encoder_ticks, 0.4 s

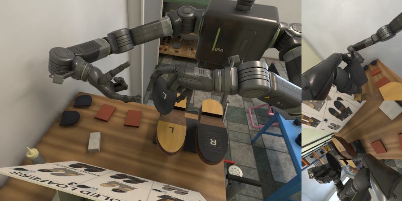R joints 81 47 -53 49 136 -113 79, 516 -284 230, -41 88 25, 13 32 -94, 96, tips 15 -13 123, 23 106 124, 6 106 126, -10 40 66, -22 39 59. L joints 81 11 -58 82 97 -46 -26, 512 -171 238, 7 -60 -80, -10 79 -60, 87, tips 16 5 125, 24 -97 125, 6 -97 125, -10 -44 56, -22 -42 50. Torso joints 224. Base. Camera 907 -87 578, -68 -23 -70, -36 93 4
2964,2582,1449,2604,3592,766,2942,96,15,-13,123,23,106,124,6,106,126,-10,40,66,-22,39,59,2971,2170,1393,2985,3157,1520,1755,87,16,5,125,24,-97,125,6,-97,125,-10,-44,56,-22,-42,50,224,0,0,2048

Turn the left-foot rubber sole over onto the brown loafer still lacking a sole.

3146,2585,1173,2540,3538,740,2617,96,15,-13,123,23,106,124,6,107,125,-10,40,66,-21,39,60,3099,2114,1300,2812,3153,1317,1756,72,15,-7,125,24,-92,126,6,-91,125,-10,-44,56,-21,-41,51,224,0,0,2048
